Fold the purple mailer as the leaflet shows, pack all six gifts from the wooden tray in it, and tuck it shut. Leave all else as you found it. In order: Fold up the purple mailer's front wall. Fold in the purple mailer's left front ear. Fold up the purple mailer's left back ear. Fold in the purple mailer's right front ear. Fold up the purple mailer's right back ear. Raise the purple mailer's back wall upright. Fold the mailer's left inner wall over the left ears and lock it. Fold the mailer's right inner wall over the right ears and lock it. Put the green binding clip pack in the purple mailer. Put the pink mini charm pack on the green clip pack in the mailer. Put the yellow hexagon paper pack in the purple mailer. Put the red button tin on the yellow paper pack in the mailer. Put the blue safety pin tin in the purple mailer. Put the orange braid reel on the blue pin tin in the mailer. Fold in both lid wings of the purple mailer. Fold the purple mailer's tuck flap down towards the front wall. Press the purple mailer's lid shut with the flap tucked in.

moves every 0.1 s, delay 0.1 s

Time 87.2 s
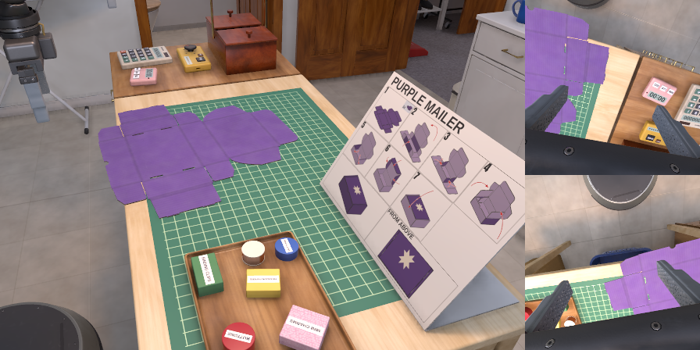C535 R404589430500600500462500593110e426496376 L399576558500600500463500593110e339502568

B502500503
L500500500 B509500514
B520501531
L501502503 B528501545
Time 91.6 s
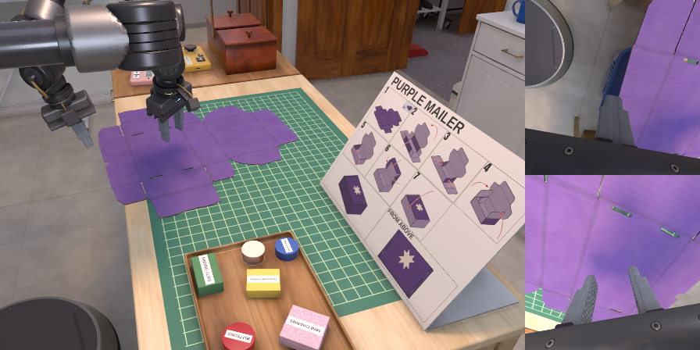C535 R447638488490597521442512419036e459552416 L393646489522597510588476541000e392541527

R506518508498545511500e498524501
R504511505499529507500e499514500
hold
R500500500
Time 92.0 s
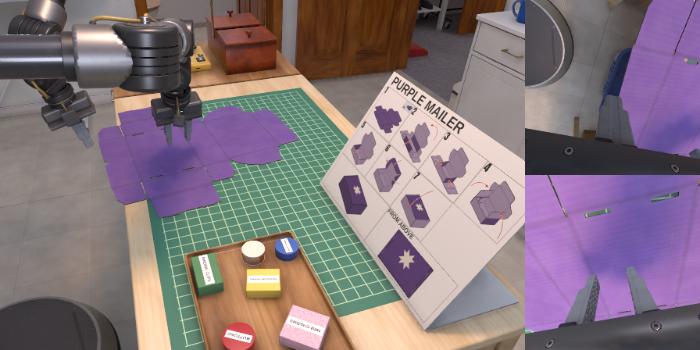C535 R449644491489597523409500458036e458560416 L393646489522597510588476541000e392541527

hold
hold
R500512500 L502512502502500497500
R500523500 L505523502504500494500
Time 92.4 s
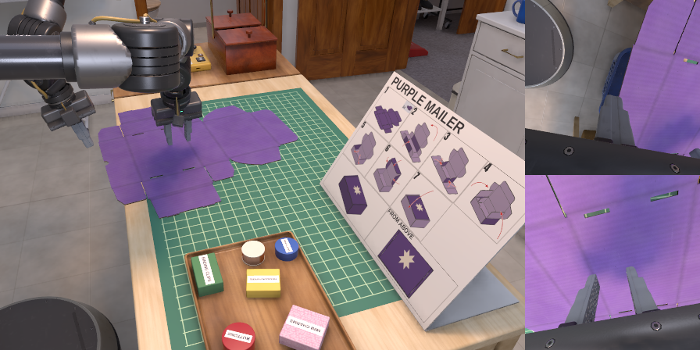C535 R449644491490597524409501458036e458560416 L393646489523597510588475541000e392541527

R500526499500500501500 L504523501503500493500
R500520499 L503516501502500495500e503522494
R500514500 L501511501501500497500e501519501
R499511500 L501509501501500498500e499518502
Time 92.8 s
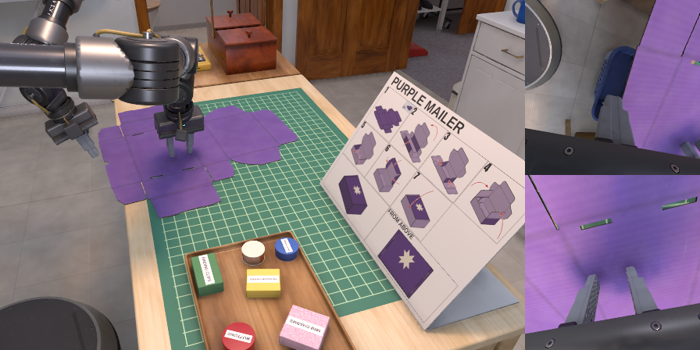C535 R449653491489597524409499458036e457566417 L394654489530594514586467540000e393550523

R500509500 L501508501501500498500e499515500
R500511500 L502508501501500498500
R500512500 L502509501501500498500
L503509501
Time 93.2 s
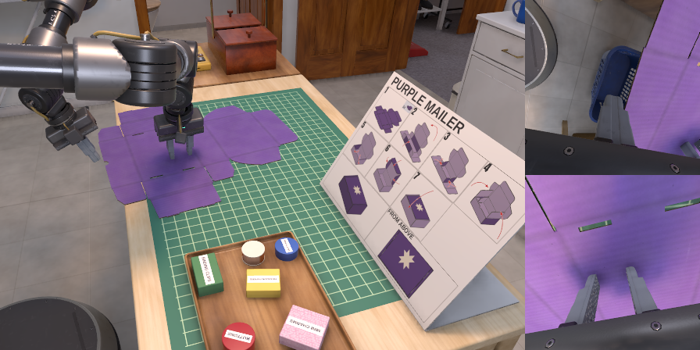C535 R449654491489596524409500458036e457567417 L394657489533593515585464539000e393556523

L502506501500500499500
hold
hold
L502500501
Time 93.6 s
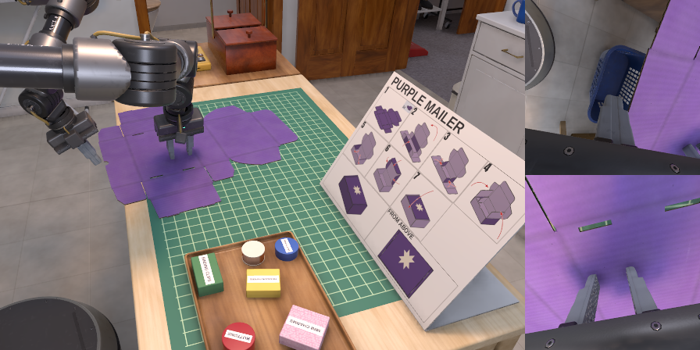C535 R449654491489596524409500458036e457567417 L394659490534593516584463539000e393558522

hold
L505500502
L509499504
L511498505
L509496504
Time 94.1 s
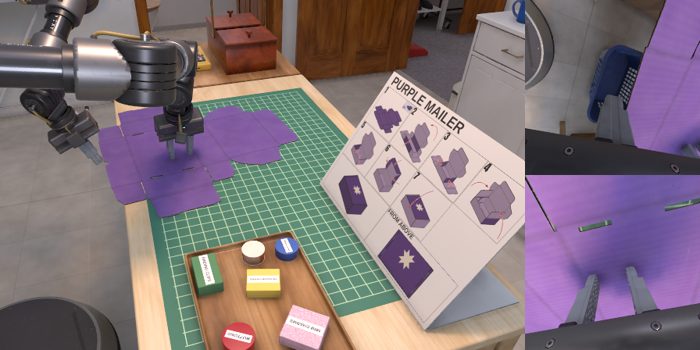C535 R449654491489596524409500458036e457567417 L396659490534593516584463539000e393558524

L507491503499500503500
L507482503497500507500
L509474504496500509500
L514470506496500508500
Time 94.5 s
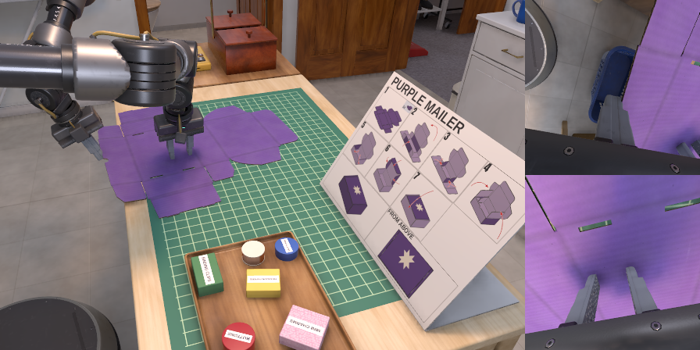C535 R449654491489596524409500458036e457567417 L397655491529595514586468540000e392553528

R499512500 L520472508496500508500
L525477510495500509500
L530483513494500511500e489483522
L533489514494500512500
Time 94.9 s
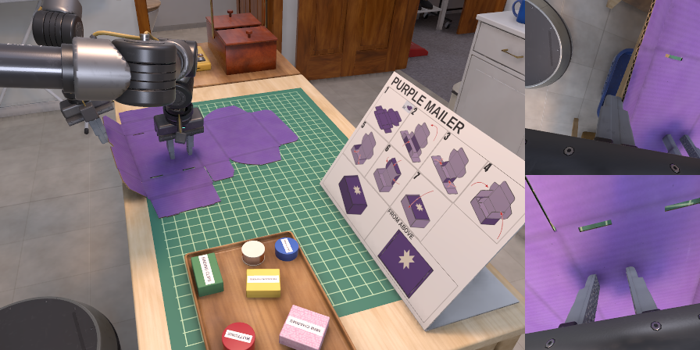C535 R449654491489597524409500458036e457567417 L402644493517598509589481541000e388543538

L535497515495500511500
L535504516496499509500
L532510515497499505500
L528516513499500502500
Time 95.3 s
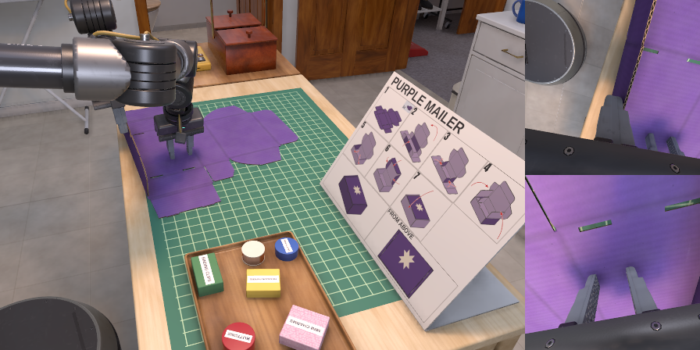C535 R449654491489597524409500458036e457567417 L414641498501600501591498542000e386541542

L514510507
L494496498
L475483494501503498500e494484509
L462478497502509496500e490475514
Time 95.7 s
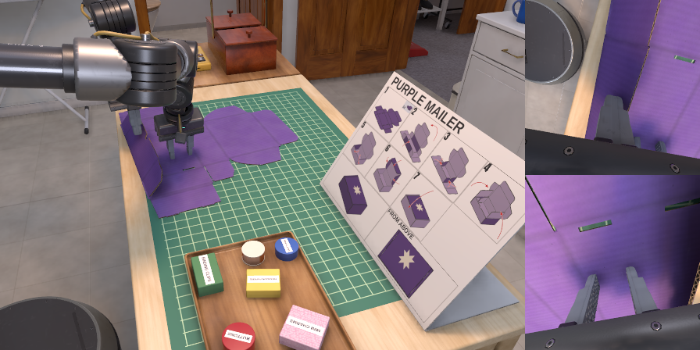C535 R449654491489596524409500458036e457567417 L419643501500600500591500542000e387543542

L459480505503513493500
L460486513504515491500
L464494521505516491500
L468500526506516491500
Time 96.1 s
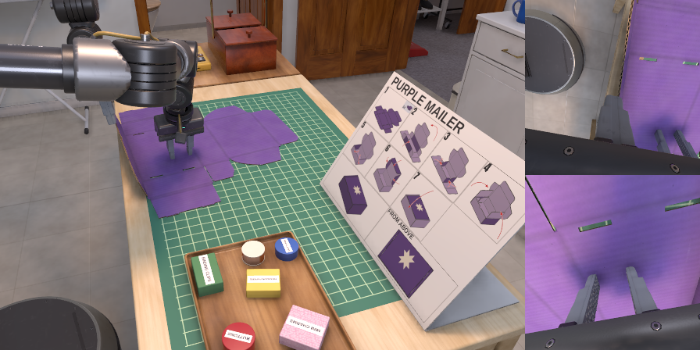C535 R449654491489596524409500458036e457567417 L403635501509599504596490527000e382534548

L471504529506516490500
L475507528506515490500
L483513526507513489500
L496521523507510488500
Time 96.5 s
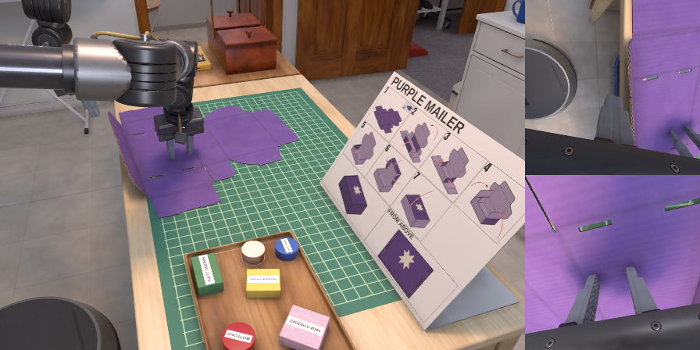C535 R449654491489596524409500458036e457567417 L391636512525597508597475504000e376535556

L507529518506508488500e497534508
L515532516505506489500e494539512
L514526512504504491500e493533510
L508514507e495519507
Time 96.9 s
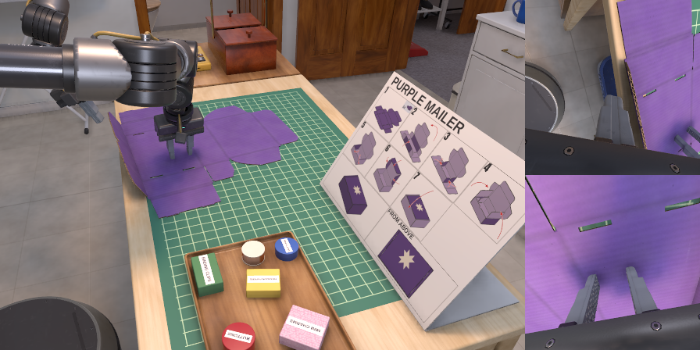C535 R449654491489596524409500458036e457567417 L391646519541590513591460490000e375548561

hold
hold
hold
hold
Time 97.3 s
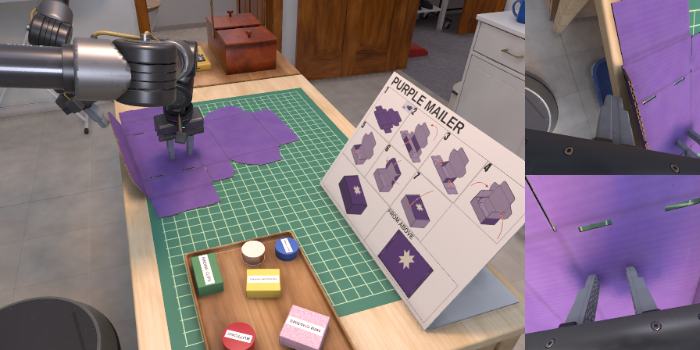C535 R449654491489597524409500458036e457567417 L393649521545588514589456488000e373553562

hold
L503502501
L503502502
hold
hold
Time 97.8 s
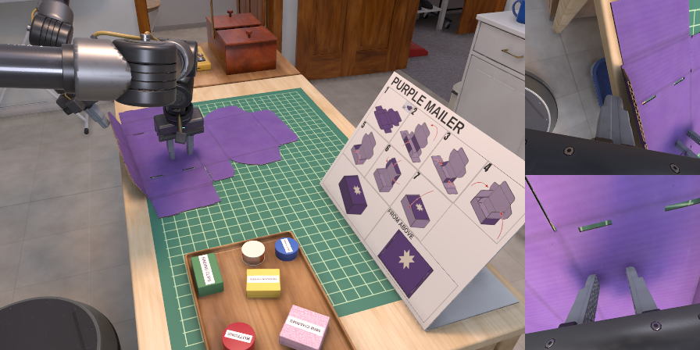C535 R449654491489596524409500458036e457567417 L393649521545588514589456488000e373553563

L502501501
hold
L502502501
L505507506
L509511512
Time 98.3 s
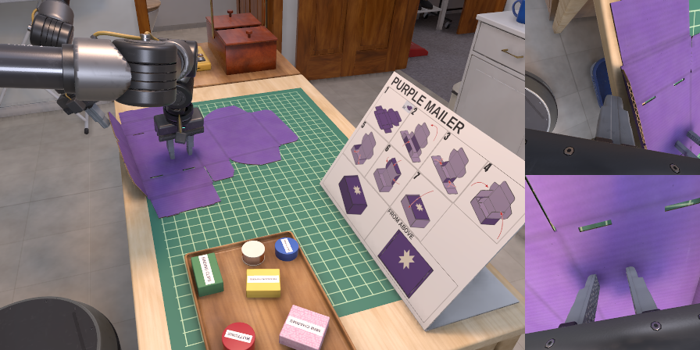C535 R449654491489596524409500458036e457567417 L394650521545588514589456488000e373553563

L516507516497497501500
L521499516494494502500
L523493513492491505500
L522493508490490509500
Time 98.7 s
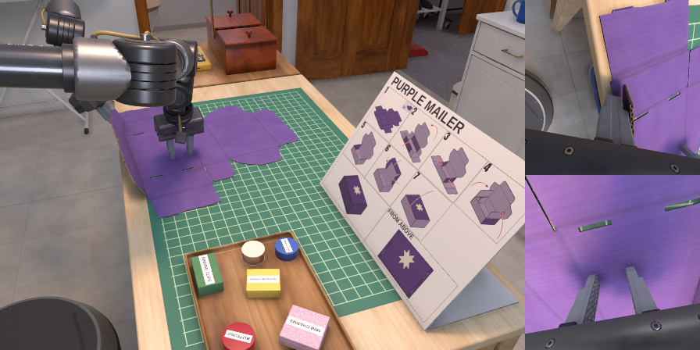C535 R449654491489597524409500458036e457567417 L400651527543590512590458495000e365555571

L520494503489491511500
L519494501489491513500
L518495499489490514500
L519496496490490514500
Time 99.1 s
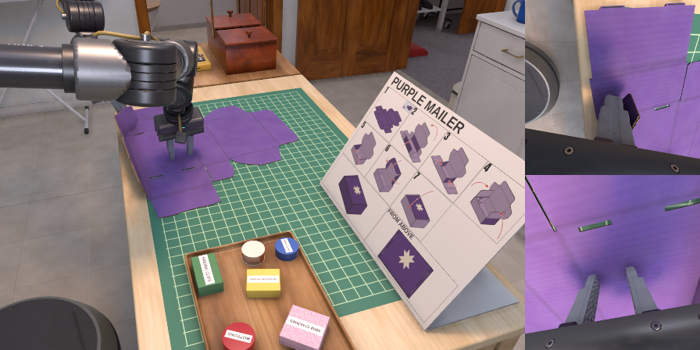C535 R449654491489597524409500458036e457567417 L407648528527596503595473512000e363550573

L519498493491490514500
L519498489491490514500
L518499483492488511500e518500482
L517499478494486507500
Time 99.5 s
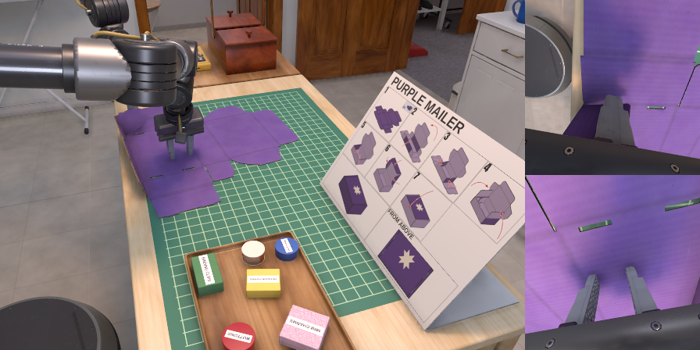C535 R449654491489597524409500458036e457567417 L414647524509599492596494529000e368549568

L512502471496489504500
L507504466497493501500
L499507465
L492510468
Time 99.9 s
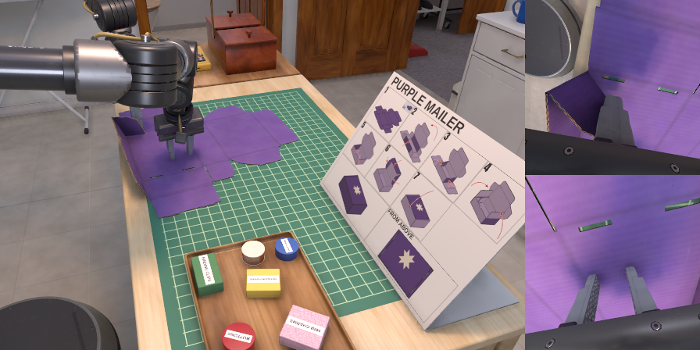C535 R449654491489597524409500458036e457568417 L418647512506599488591500542000e375551560

L489510476499500500500
L490509485
L502504501
L516500514501500501500e502494497
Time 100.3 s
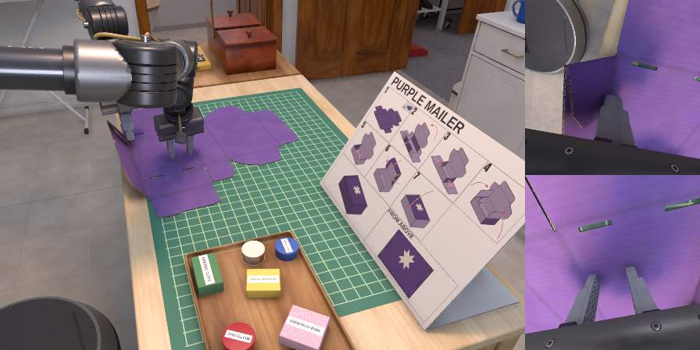C535 R449654491489596524409500458036e457568417 L414650504506599488591500542000e378555557

L529496528502500501500e502490497
L534493536503500500500e503488498
L532492543504500499500e500489501
L527493547504500498500e497490504
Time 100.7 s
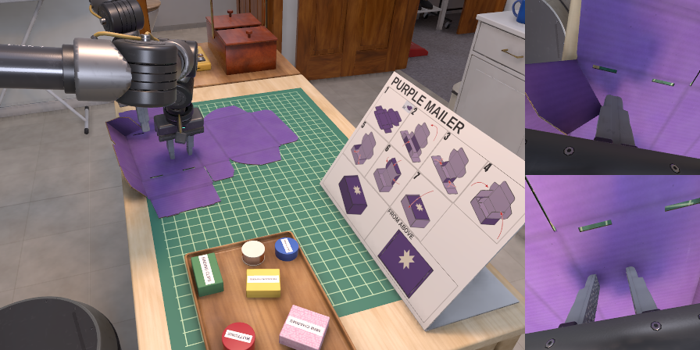C535 R449654491489596524409500458036e457567417 L424648515505599490591499542000e378552556

L520494551504500498500
L513496552505500498500
L508497552505500499500
L507497549504500499510
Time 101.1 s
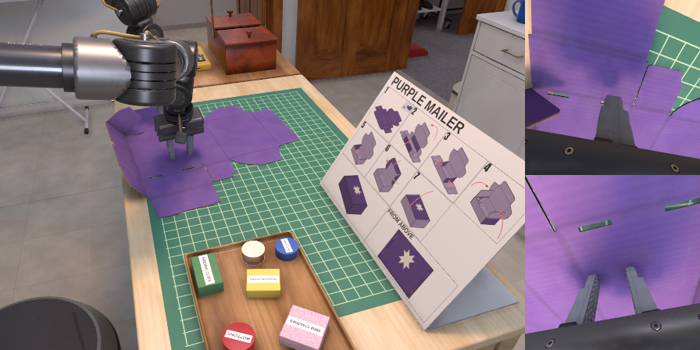C535 R449654491489597524409500458036e457567417 L430645534508600497591494541000e376548559

L510500542503501501500
L514502534502502503524
L519505525501504506500
L521507519501505507500
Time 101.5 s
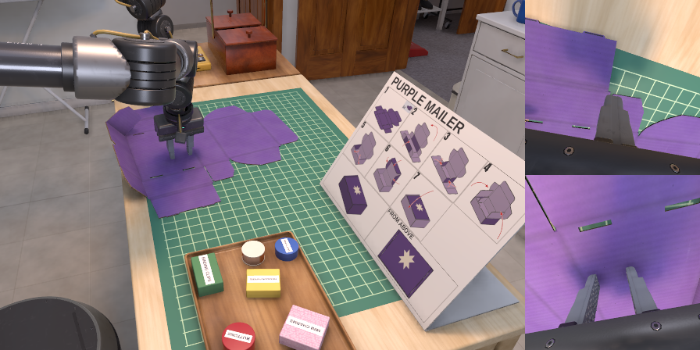C535 R449654491489597524409500458036e457567417 L434645550505600500592495539000e376548560

L516505510
L508503504500501502500
hold
hold
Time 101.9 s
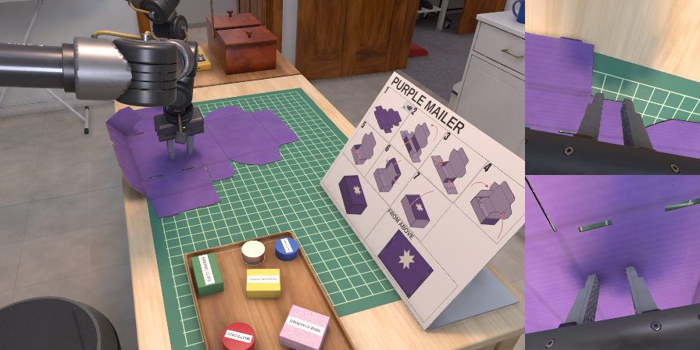C535 R449654491489596524409500458036e457567417 L439646554500600500593500536024e382551550

L501501501
hold
hold
hold
L502513501
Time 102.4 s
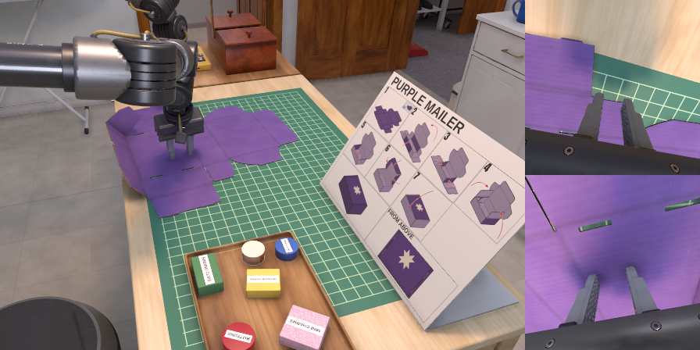C535 R449654491489596524409500458036e457567417 L439646554500600500593500536024e382551550

L502524501500501500500
L501526501
L502519501
L502512501
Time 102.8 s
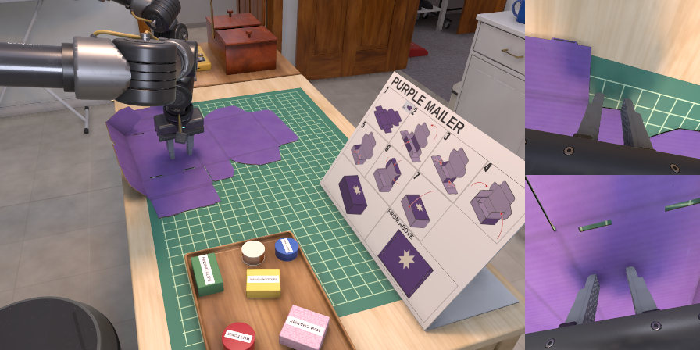C535 R449654491489597524409500458036e457567417 L439653554500600500594500535024e383556548

L502508499
L503503498
L503503496
L504503495
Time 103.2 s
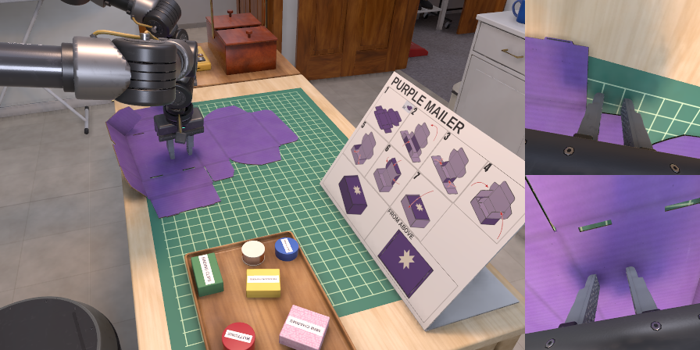C535 R449654491489597524409500458036e457567417 L439655554500600500594500535024e383559547

L503503496501500499500
L503502498504500493500
L503500498505499487500
L503500497503494488500
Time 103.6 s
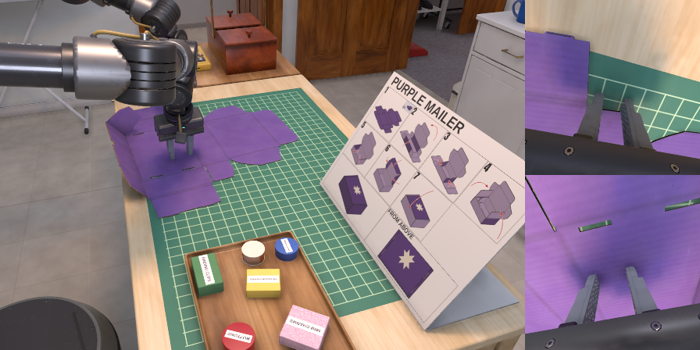C535 R449654491489596524409500458036e457567417 L439655553503600503594496535024e382557549

L503502496498490494500
L503502495487493497500
L503502495477499498500
L504499494475503500500
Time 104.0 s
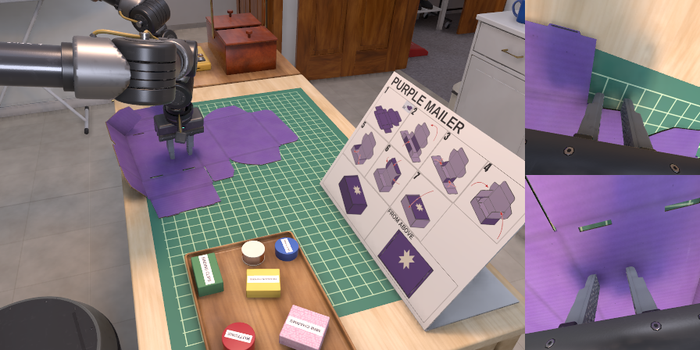C535 R449654491489597524409500458036e457567417 L439654552514599502589486544023e376557558

L505494493481505503500
L507483488490504503500
L510475482496502502500
L513476474500501501500
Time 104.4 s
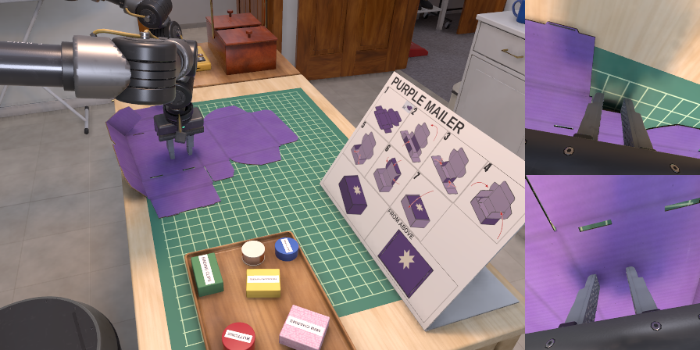C535 R449654491490597523409500458036e457567417 L440651552512597477591499542024e375558560

L516483468502501501500
L517491465503500502500
L518496465503500502500
L517503466
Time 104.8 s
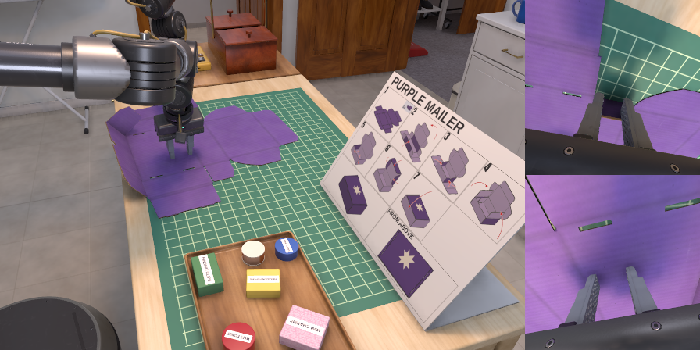C535 R449654491489597524409500458036e457567417 L445643540510597479591499541024e380553554

L516511469501500501500
L513520473
L512525478
L509525484502500501500
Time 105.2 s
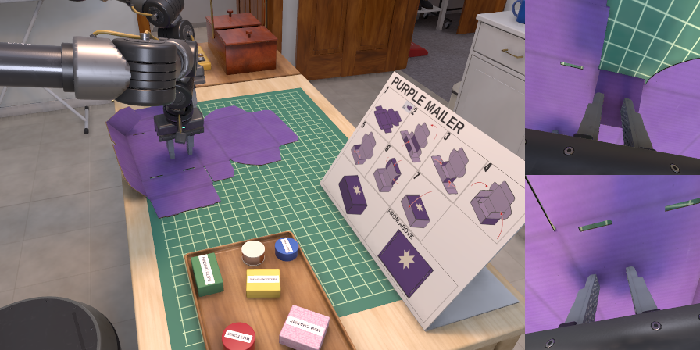C535 R449654491489597524409500458036e457567417 L451646527508598481591500541024e387556542

L507521489503500501500
L504512494
L502503499501500500504
L500489502
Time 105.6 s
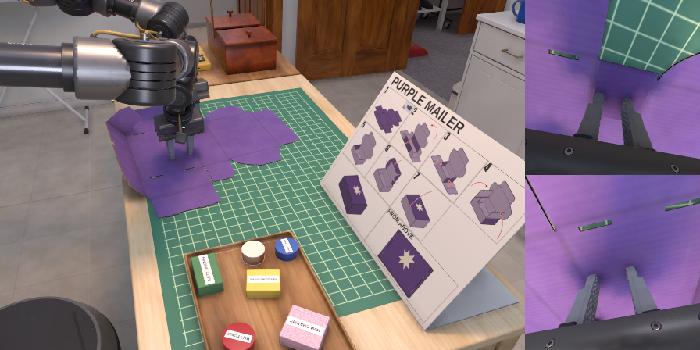C535 R449654491489597524409500458036e457567417 L453653523507599485591500542024e390562533

L497472505500500501523
L492459511505500502500
L486457512510500505532
L482463512515500507500
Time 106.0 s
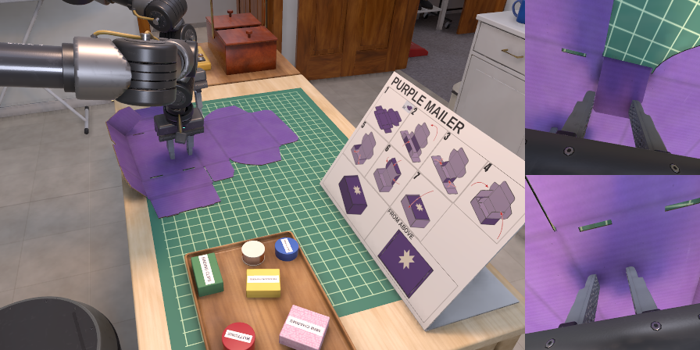C535 R449654491489597524409500458036e457567417 L451643524506599487591500541047e388554538

L482472510516500508500
L488485506511500506500
L496495504
hold
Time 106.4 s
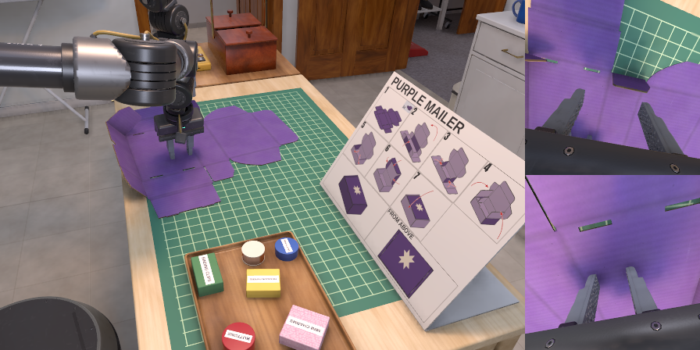C535 R449654491489596524409500458036e457567417 L444631528498600506591499541070e389543536

hold
hold
hold
hold
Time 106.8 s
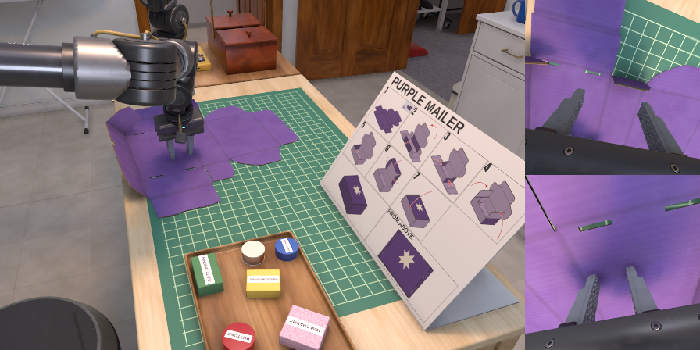C535 R449654491489597524409500458036e457567417 L444631528497600507591500542070e389543535

L502502500
hold
hold
hold
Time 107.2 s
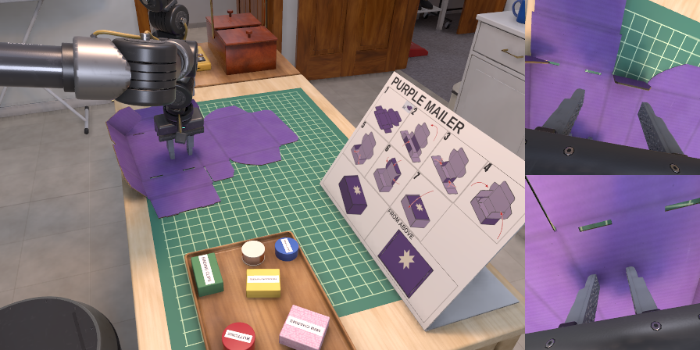C535 R449654491489597524409500458036e457567417 L444631528497600507591500542070e389543535

L488502482494501498518e489496525
L475501462487501495534e480496543
L468499452484500493500e475501550
L467498452484500493526e477509542
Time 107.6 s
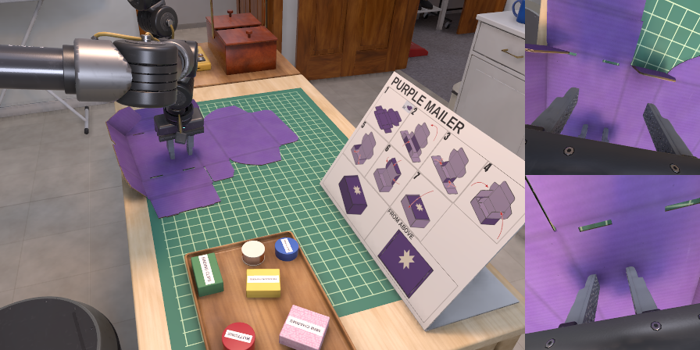C535 R449654491489596524409500458036e457567417 L437631518502600496591500541091e386542543

L464502452486500495500e481514533
L463505455489500496500
L464508462492500498500
L469512470495501499500
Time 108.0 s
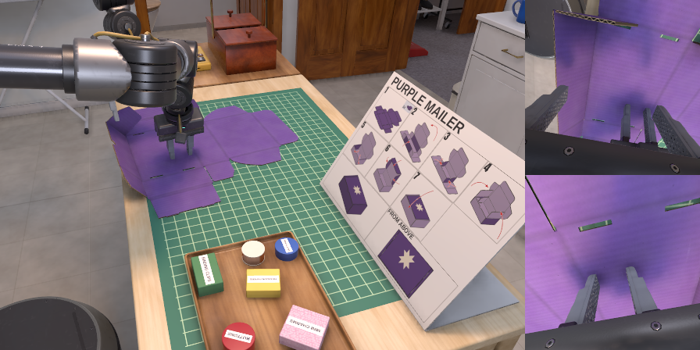C535 R449654491489597524409500458036e457567417 L423631499510598480591499541110e378546556

L480522482497501500500
L492530491498500500500
L506533501
L517530507
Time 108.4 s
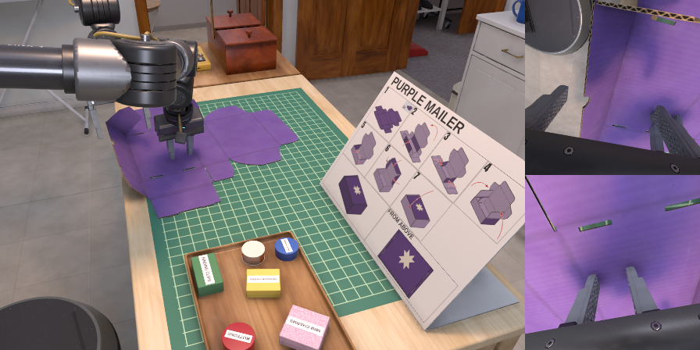C535 R449654491489597524409500458036e457567417 L416640492511597477591500541110e377555558

L525525511e504512492
L529521513e505508491
L528519513
L521521510
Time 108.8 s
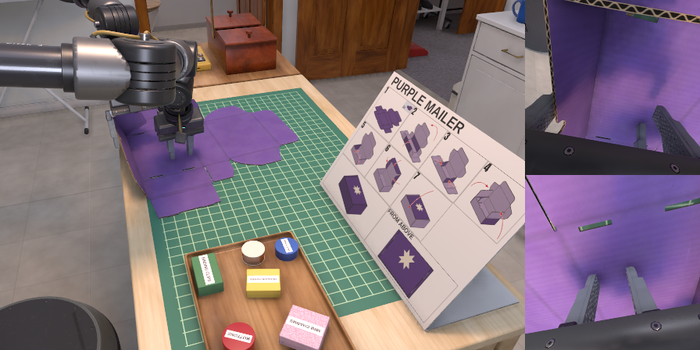C535 R449654491490597524409500458036e457567417 L425649496510597476591501541110e378560555

L513515506
L506513503
L502512501
R499510500 L501514501
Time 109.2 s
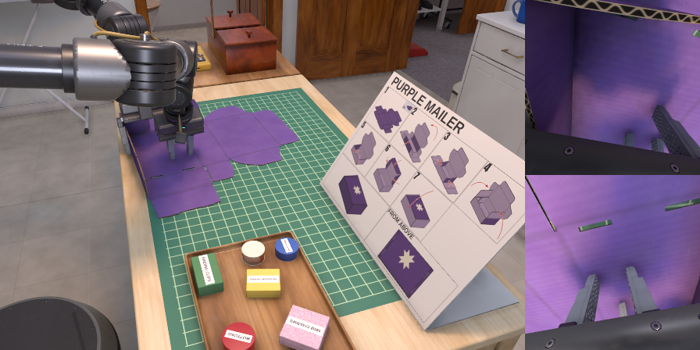C535 R449654491490597524409500458036e457567417 L429654498511597477591499541109e380564552

R499503499 L501514501
R498492498499499501486
R497475494498500500500
R498458491497500499476
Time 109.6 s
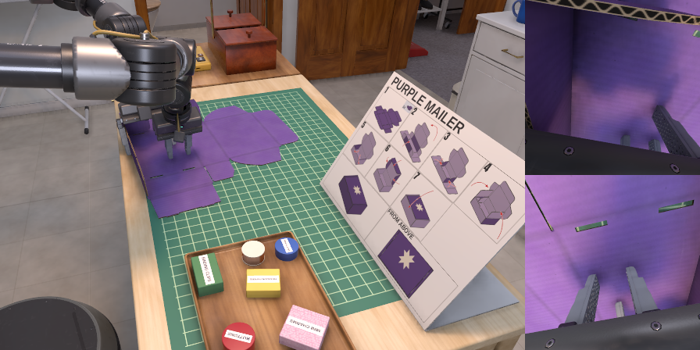C535 R448652490489597523409500458032e457567417 L429654498513597477591498541109e379564553

R496456486497499498500
R494460482497497498497e506469488
R490472473497493496500e506474483
R486484465498488494500e506477478
